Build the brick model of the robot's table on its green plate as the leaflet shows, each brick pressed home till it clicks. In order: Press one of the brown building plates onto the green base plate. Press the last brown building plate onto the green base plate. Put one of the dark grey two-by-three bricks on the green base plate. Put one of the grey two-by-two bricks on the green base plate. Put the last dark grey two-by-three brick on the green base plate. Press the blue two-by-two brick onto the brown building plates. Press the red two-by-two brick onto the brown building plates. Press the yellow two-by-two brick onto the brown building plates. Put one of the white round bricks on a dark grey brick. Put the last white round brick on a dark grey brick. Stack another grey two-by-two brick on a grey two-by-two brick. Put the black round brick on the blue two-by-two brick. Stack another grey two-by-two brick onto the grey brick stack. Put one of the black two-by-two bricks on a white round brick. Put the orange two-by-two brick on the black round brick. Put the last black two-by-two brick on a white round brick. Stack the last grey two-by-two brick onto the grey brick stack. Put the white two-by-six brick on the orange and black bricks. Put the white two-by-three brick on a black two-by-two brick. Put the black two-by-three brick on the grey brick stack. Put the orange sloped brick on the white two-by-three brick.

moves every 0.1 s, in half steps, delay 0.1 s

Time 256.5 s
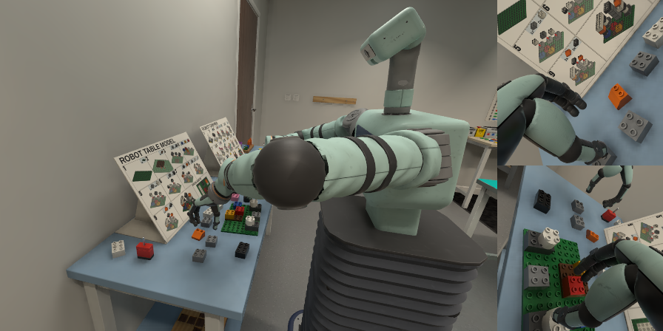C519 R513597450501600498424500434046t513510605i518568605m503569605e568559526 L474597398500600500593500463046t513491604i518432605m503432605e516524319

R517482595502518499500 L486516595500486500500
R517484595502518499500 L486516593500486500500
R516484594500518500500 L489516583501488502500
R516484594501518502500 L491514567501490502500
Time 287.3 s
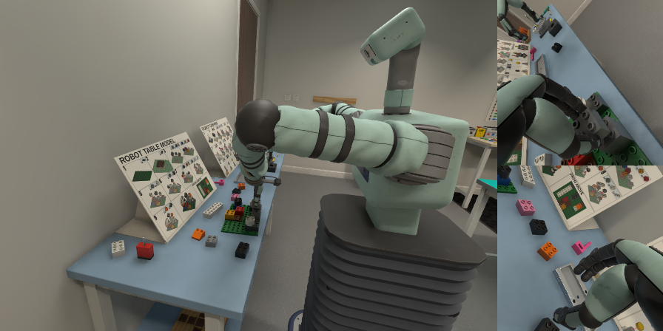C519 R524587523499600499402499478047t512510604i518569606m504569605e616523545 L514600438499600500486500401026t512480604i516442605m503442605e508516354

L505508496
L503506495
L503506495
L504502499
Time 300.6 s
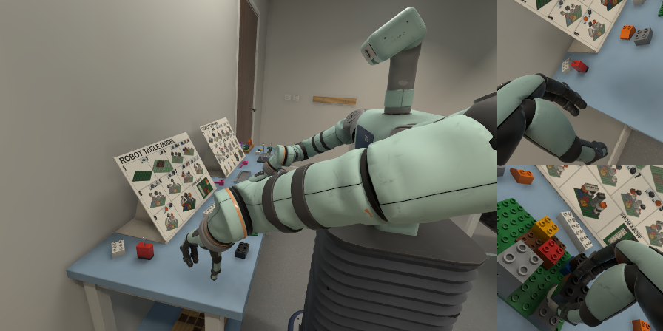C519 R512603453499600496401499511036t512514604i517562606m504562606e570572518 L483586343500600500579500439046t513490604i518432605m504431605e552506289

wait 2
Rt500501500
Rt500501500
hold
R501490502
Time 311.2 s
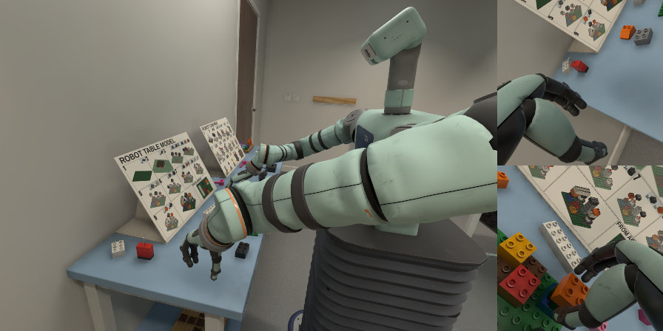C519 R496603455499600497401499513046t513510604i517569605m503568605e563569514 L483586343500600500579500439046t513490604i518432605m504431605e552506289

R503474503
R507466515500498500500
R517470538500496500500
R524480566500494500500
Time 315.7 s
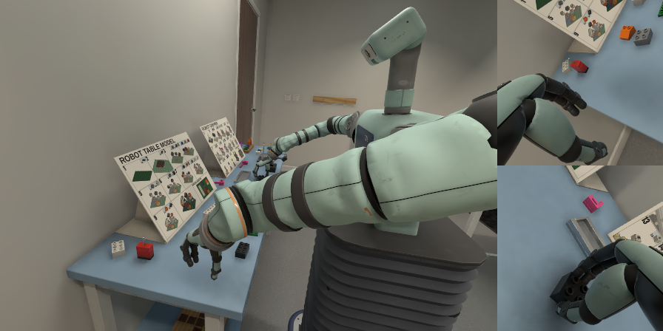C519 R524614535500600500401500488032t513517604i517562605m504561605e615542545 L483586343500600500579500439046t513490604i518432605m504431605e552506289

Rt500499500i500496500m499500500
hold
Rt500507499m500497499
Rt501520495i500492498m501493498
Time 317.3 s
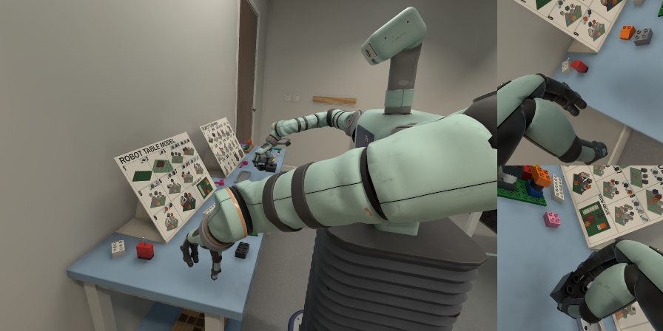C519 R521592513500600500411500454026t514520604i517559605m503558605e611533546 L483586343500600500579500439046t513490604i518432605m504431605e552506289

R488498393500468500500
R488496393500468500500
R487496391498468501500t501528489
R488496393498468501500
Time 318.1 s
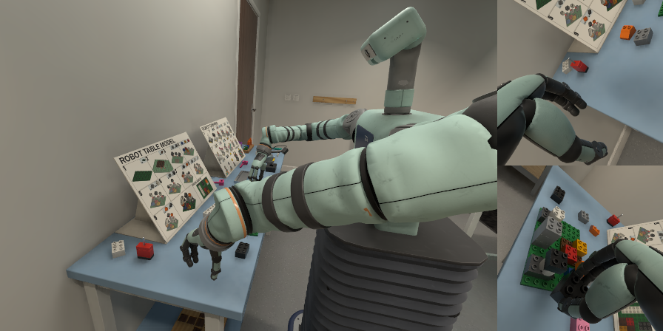C519 R514592465500600501444500417026t513520604i517559605m503558605e582551537 L483586343500600500579500439046t513490604i518432605m504431605e552506289

R488496395498468501500
R486496394498468501500
R488496393498468501500
R489498397500468500500
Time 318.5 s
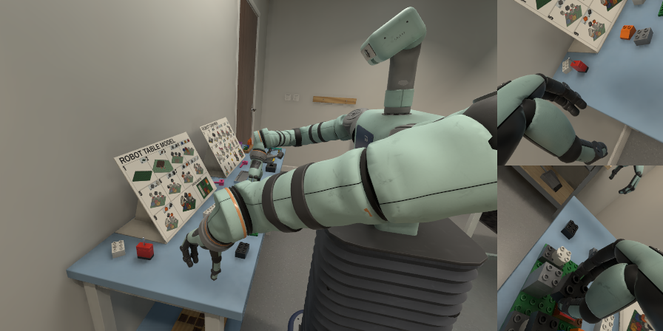C519 R511592441500600500466500406026t513520604i517559605m503558605e563556524 L483586343500600500579500439046t513490604i518432605m504431605e552506289

R489500410498472501500
R493504427498478501500
R498512454498486501500
R499518480498492501500
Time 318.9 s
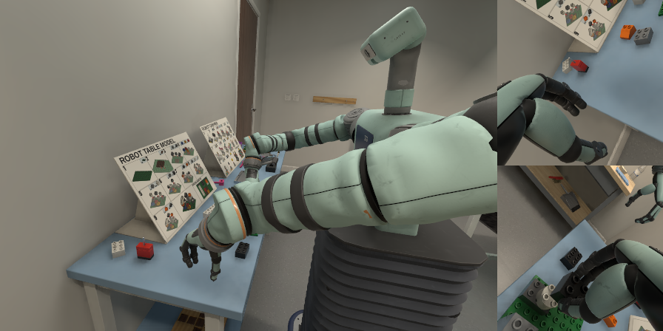C519 R509593423500600500486500401026t513520604i517559605m503558605e550557508 L483586342500600500579500439046t513490604i518432605m504431605e552506289

R500512494
hold
hold
hold
hold
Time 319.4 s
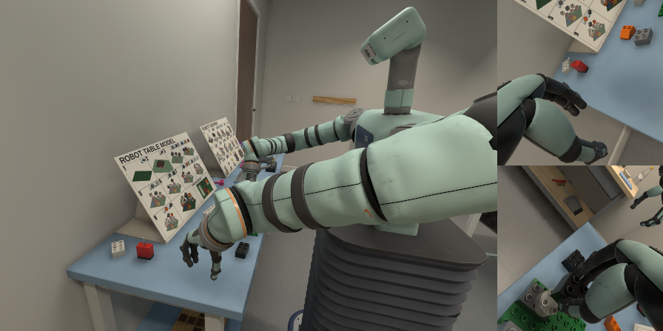C519 R508596421500600500488499401026t513520604i517559605m503558605e550559505 L483586343500600500579500439046t513490604i518432605m504431605e552506289

hold
R504496505
hold
hold
R501498502
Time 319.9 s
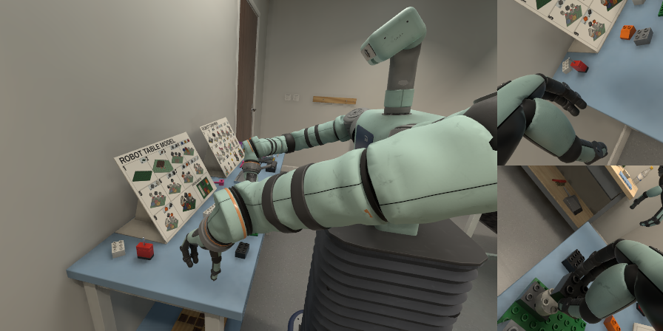C519 R509595421500600499488499401026t513520604i517559605m503558605e550559505 L483586343500600500579500439046t513490604i518432605m504431605e552506289

Rt500528490i501482494
R503500500
R503512503500494503500
R502524506500490503500
R504522505
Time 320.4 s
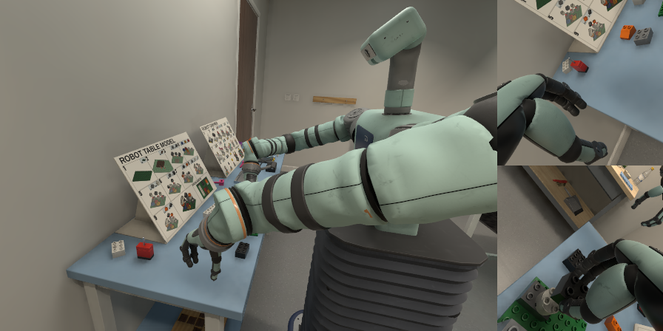C519 R508597421499600499490499401026t511520604i519558605m503559605e550560505 L483586343500600500579500439046t513490604i518432605m504431605e552506289

R503518503t504529489i499484495
R503512500
R504506499
R504502502
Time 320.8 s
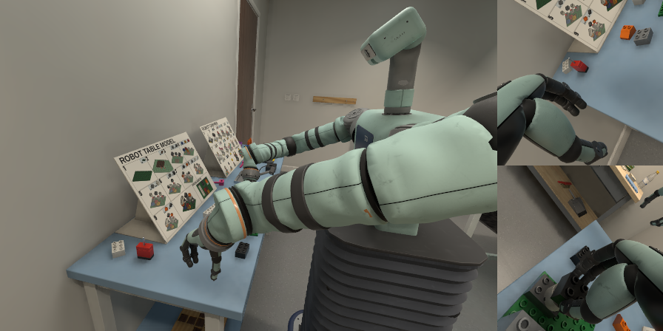C519 R509602422499600499492499400026t511520604i519558605m504559605e551563504 L483586343500600500579500439046t513490604i518432605m504431605e552506289

R504500505
R500500506
R497500503t505528489
R498500501
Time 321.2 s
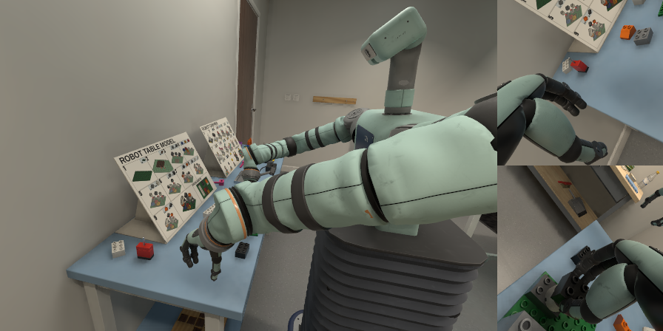C519 R509602422499600499492499400026t511520604i519558605m504559605e552563504 L483586342500600501579500439046t513490604i518432605m504431605e552506289

R502502499
R503506500
R504512502
R504514502
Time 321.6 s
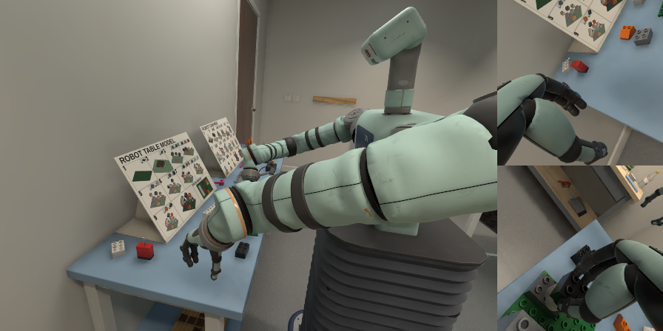C519 R508603422499600499492499400026t514520604i519558605m503558605e551563504 L483586343500600500579500439046t513490604i518432605m504431605e552506289

R503514503
hold
hold
R504504502
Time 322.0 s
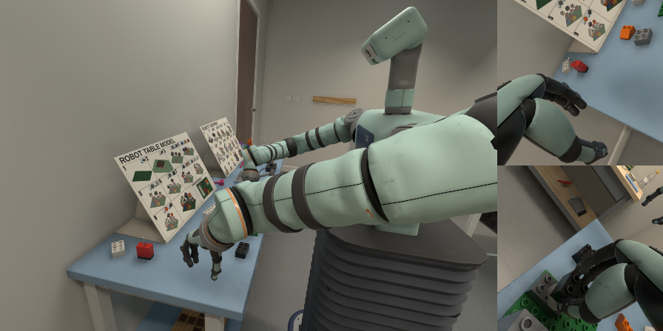C519 R508603422498600499492499400026t514520604i519558605m503558605e552564504 L483586343500600500579500439046t513490604i518432605m504431605e552506289

R504498502
R504498502
hold
Ri498483494 L504496502
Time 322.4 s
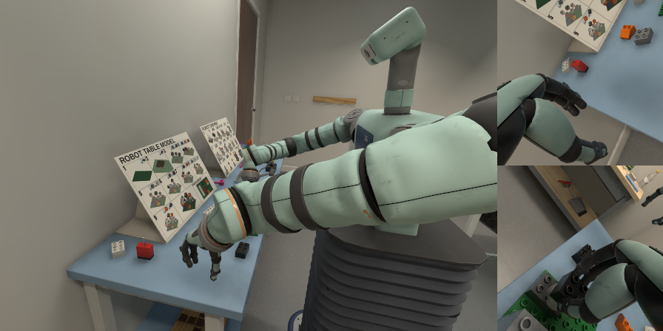C519 R508603422499600499492499400026t514520604i519558605m503558605e552563504 L483586343500600500579500439046t513490604i518432605m504431605e552506289

hold
Rt502522493i499487496m500492497 L503498503
Rt501508498i501495499m500497499 L502500512500504500500
Rt500499500i501500500m500501500 L501502523500510500500
Rt500499500i501501500 L500504537500518500500
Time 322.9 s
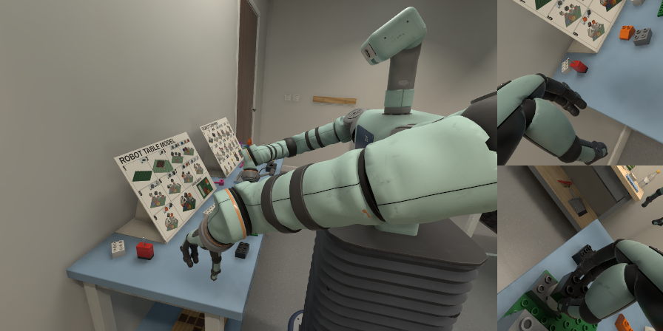C519 R508603422499600499492499400027t514520604i518559605m503558605e552563504 L483587343500600501578500438046t513490604i518432605m504431605e551506290

R503496503t500498500i501502500m500502500 L499508548500522500500
R503482503i501502500m500502500 L498512559500526500500
R503464503t500494500i500505500m500505500 L499514567500532500500
R504446507500508500500t500491500i499509500m500509500 L499514567498534501500
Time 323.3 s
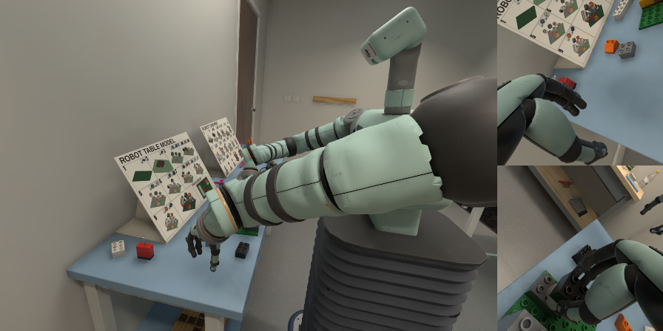C519 R509602422499600499492499400032t514517604i519561605m503561605e551563504 L482589353500600501567500426046t513490604i518432605m504431605e543506294

R504434517500518500500t499493500i499507500m500507500e498470523 L497514568498532501500
R511432543500526500500i499503500 L498514569501532502500
R514442572500532500500 L498514569501532502500
R516464591499534498500 L498514569500532500500
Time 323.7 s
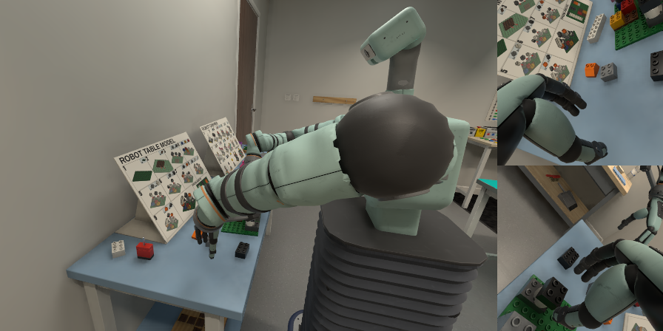C519 R509589427498600500480499402047t513510604i518569605m503569605e552556511 L481593368500600500546500411046t513490604i518432605m504431605e532510301

R517484601499534498500 L498514569500532500500
R517496604502534499500t500501500 L498514569501532502500
R518500602502534499500 L499514567501532502500
R518500602499534498500 L497516565500532500500e460532555
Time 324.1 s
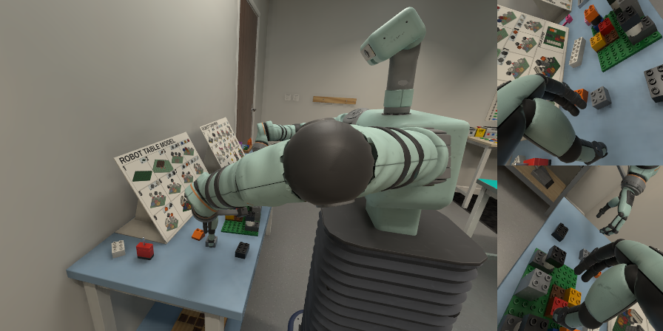C519 R512584448498600500455499411047t513510604i518569605m503569605e565550527 L480597383500600500522500402046t513490604i518432605m504431605e523518310

R517500601499534498500 L497516565500532500500
R518500602502534499500 L498514557501528502500
R518500602502534499500e579474535 L499514545501522502500
R517500601502534499500 L500514528501514502500
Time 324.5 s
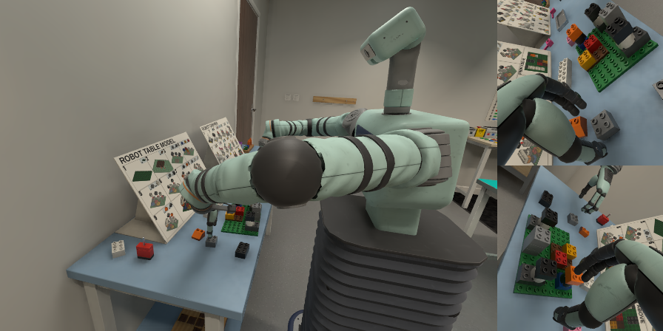C519 R516585471499600500433499426046t513510604i518568605m503569605e584544539 L479601397501600500498500400046t513490604i518432605m504431605e515525321

R516500599502534499500 L502514514501508502500
R517500598500536500500 L502510506500504500500
R519500599500536500500
R517500601502534499500
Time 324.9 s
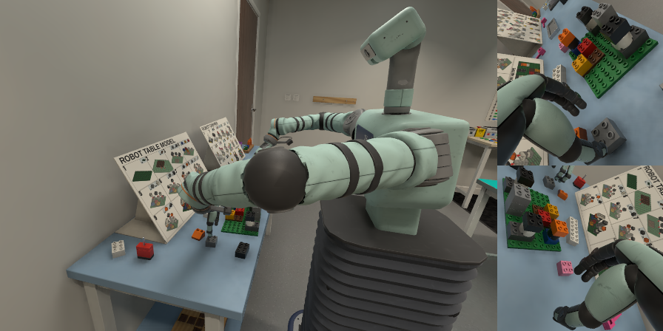C519 R520585493499600499416499446046t513510604i518568605m503569605e601536545 L479605402501600500490500400046t513490604i518432605m504431605e513530326

R517500598502532499500
R514498585500530500500
R512498571500526500500
R511498553502518499500
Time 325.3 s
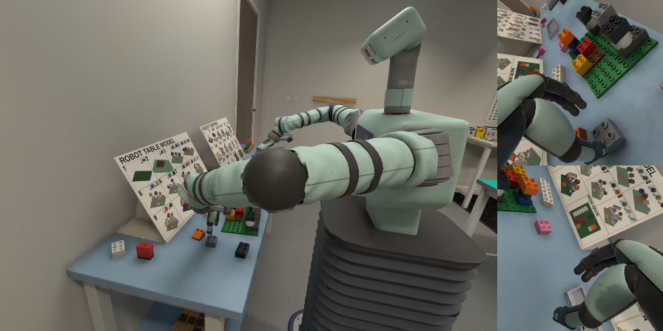C519 R523586515499600499405499469046t513510604i518568605m503569605e613525545 L479605402501600500490500400046t513490604i518432605m504431605e513530326

R508498538503512500500
R504498517
R503498503500502500500
hold
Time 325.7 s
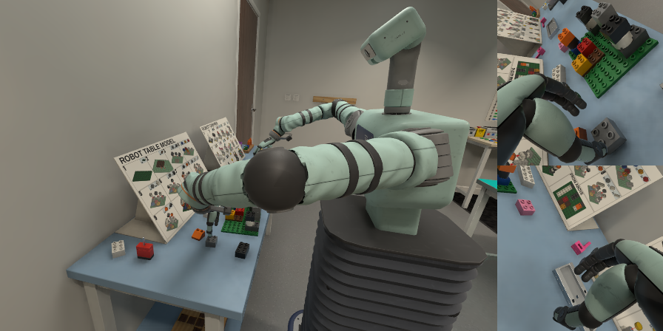C519 R524586524499600500402499478046t513510604i518568605m503569605e616521545 L479605402501600500490500400046t513490604i518432605m504431605e513530326

R502496499
hold
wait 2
R502496496 L502498496
R503496495 L500498494
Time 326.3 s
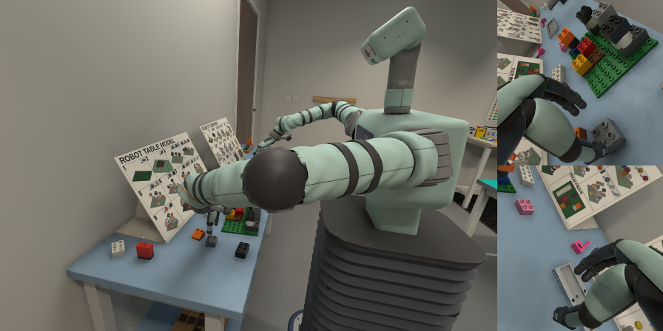C519 R524586524500600500402499479046t513510604i518568605m503569605e616521545 L479605402501600500490500400046t513490604i518432605m504431605e513530326

hold
hold
hold
L502506499500500503500
L502518499
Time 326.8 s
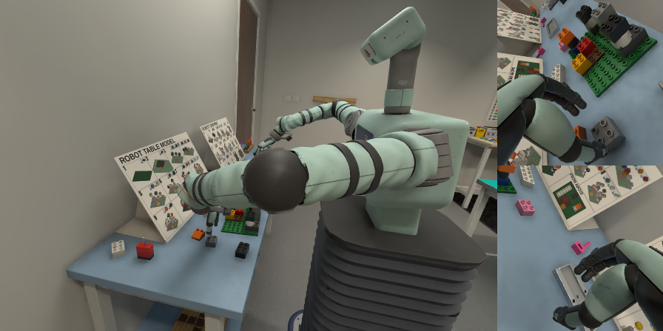C519 R524586523500600500402499479046t513510604i518568605m503569605e616521545 L479605401501600500490500400046t513490604i518432605m504431605e513530326

L503528497
L502534496
L500528497
L502520499
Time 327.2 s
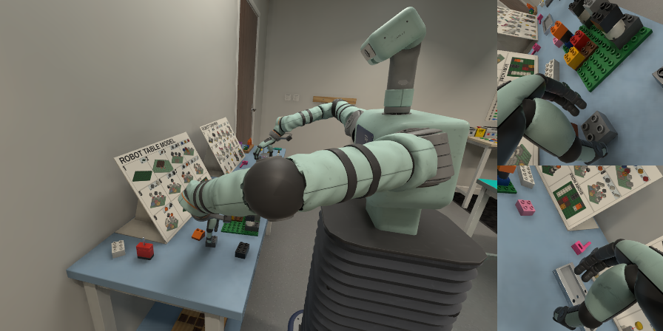C519 R524586523500600500402499479046t513510604i518568605m503569605e616521545 L479611401500600500490500400046t513490604i518432605m504431605e513534326

L502508499
hold
hold
L503498500
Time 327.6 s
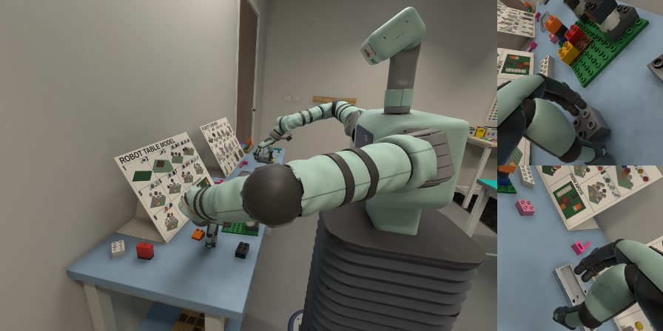C519 R524586523500600500402499479046t513510604i518568605m503569605e616521545 L479614401500600500490500400046t513490604i518432605m504431605e513536327

L503498500500502500500e506530495
Le514552486
Le517558486
Le519560492
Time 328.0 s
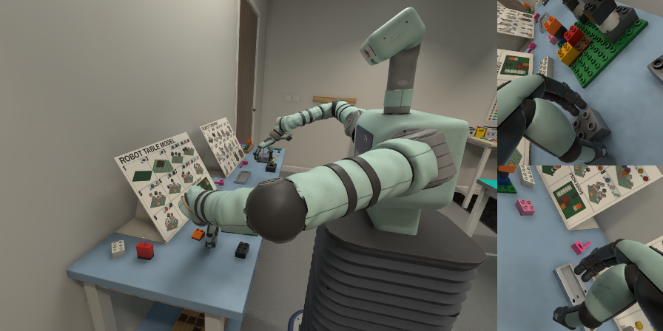C519 R524586523500600500402499479046t513510604i518568605m503569605e616521545 L479614402500600500489500401046t513490604i518431605m504431605e515542325

Le520562496
Le521562500
R502498499 Le522560505
L500498497
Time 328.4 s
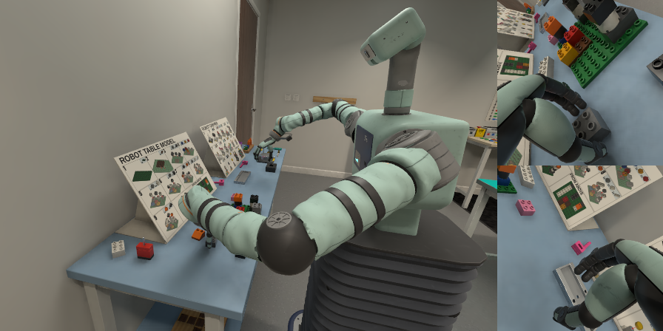C519 R524586523500600500402499479046t513510604i518568605m503569605e616521545 L479614402500600500489500401046t513490604i518431605m504431605e519555324

Le505514503
hold
hold
Lt500498500i500502500m500502500
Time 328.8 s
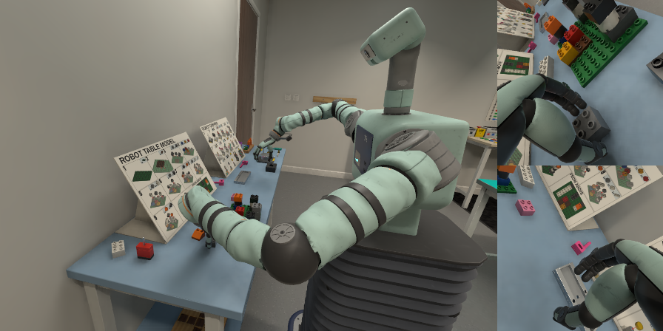C519 R524586523500600500402499479046t513510604i518568605m503569605e616521545 L478614401499600500490500401046t513490604i518431605m504431605e521560324

Lt500495500i500505500m500505500
Lt500495500
Lt500495500i500505500m500505500
Lt500496500i500505500m500505500
Lt500496500i500505500m500505500
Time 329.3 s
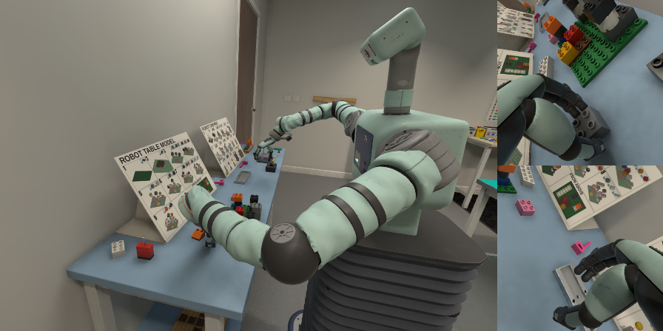C519 R524586523500600500402499479046t513510604i518568605m503569605e616521545 L478614401499600500490500401037t513486604i518436605m504436605e521559324

Lt500496500i500505500m500505500
Lt500496500i500505500m500505500
Lt500498500i500502500m500501500
Lt501487497i499508498m500504498
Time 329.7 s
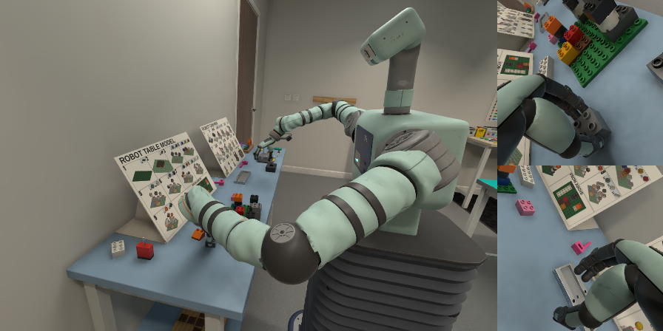C519 R524586523500600500402499479046t513510604i518568605m503569605e616521545 L478614402499600500490500401029t513483605i518442606m504441606e521559324

Lt502476493i499515495m500507497
Lt503470489i499518493m500510496
L503496497
L503484497t503471489i499519493m500511496
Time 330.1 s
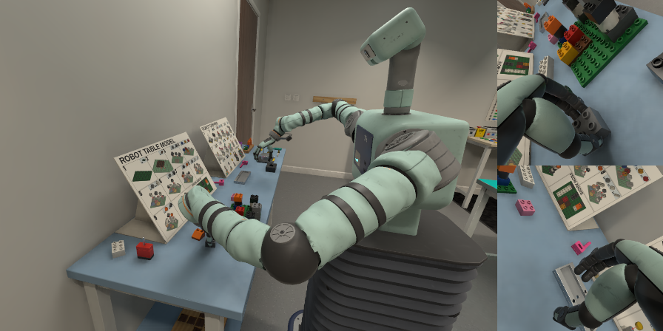C519 R524586523500600500402499479046t513510604i518568605m503569605e616521545 L478614401499600500490500401026t513481604i518443605m504442605e521559324

L502468499
L504448502t502472490
L507430505
L520420517
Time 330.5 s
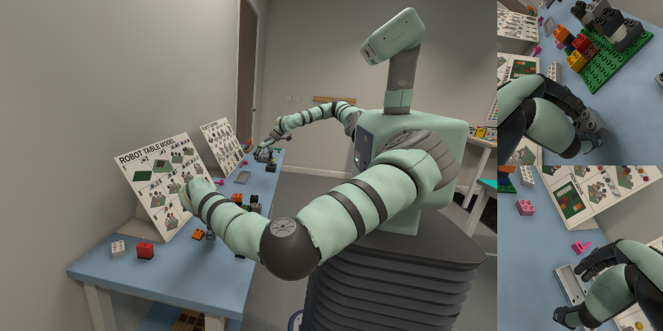C519 R524586523500600500402499479046t513510604i518568605m503569605e616521545 L479606402499600500490500401026t513480604i516442605m503442605e520556323

L536420533
L553438550500502500500
L567464564
L573482572500502497500
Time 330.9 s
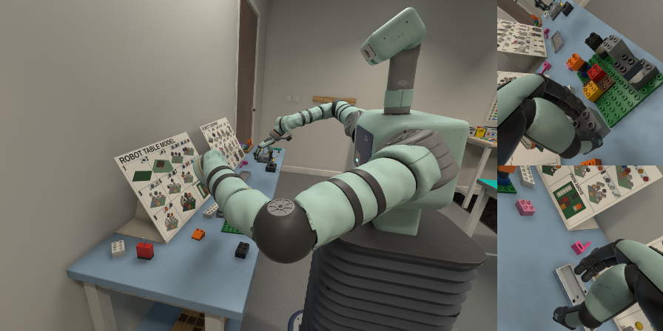C519 R524586523500600500402499479046t513510604i518568605m503569605e616521545 L488592411499600500489499401026t513481604i516442605m503442605e517548323

L575492573
L575498573502502499500
L573500572
L569500563
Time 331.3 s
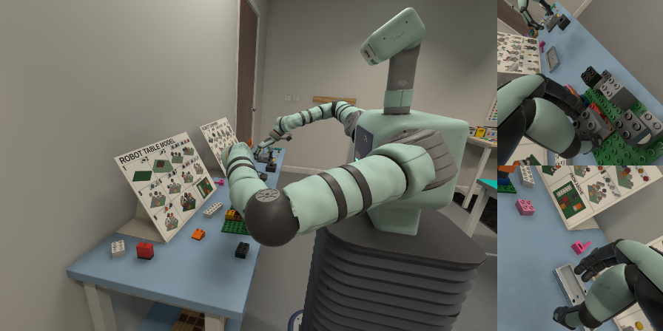C519 R524586523500600500402500479046t513510604i518568605m503569605e616521545 L504591427500600499488499401026t513481604i516442605m503442605e514549332

L557502552
L540512535500502500500
L521520516
L508514504t501471490m500510497
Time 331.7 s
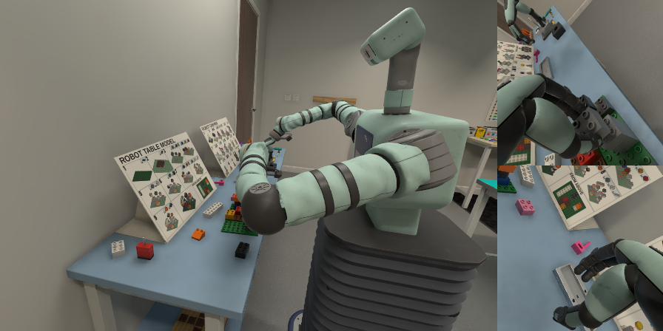C519 R524586523500600500402499479046t513510604i518568605m503569605e616521545 L515593438499600499487499401026t513481604i516442605m503442605e512551341

L502504499503500500500
L502498499
hold
hold
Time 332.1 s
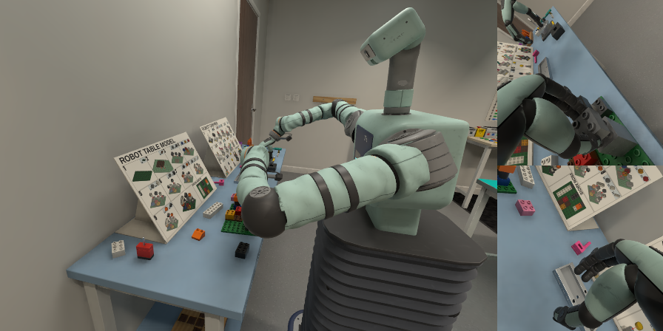C519 R524586523500600500402499479046t513510604i518568605m503569605e616521545 L515595438499600500487500401026t512480604i516442605m503442605e513553342

L502500496
L502504496498502501500
L502506496
L502506496
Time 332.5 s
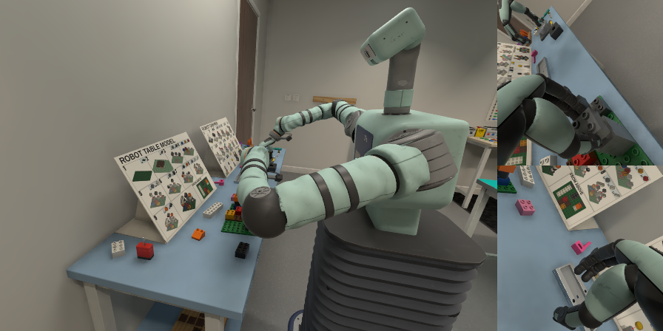C519 R524586523500600500402499479046t513510604i518568605m503569605e616521545 L515596438499600499486499401026t512480604i516442605m503442605e513553342

L503506495
L503506495
L503502497
L504500502
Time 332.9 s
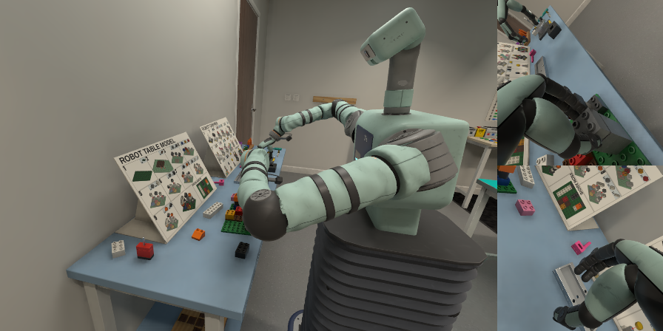C519 R524586523500600500402499479046t513510604i518568605m503569605e616521545 L515597437499600500486499401026t512480604i516442605m503442605e513554342

L500500503
L497500500
L497498497
L500498494
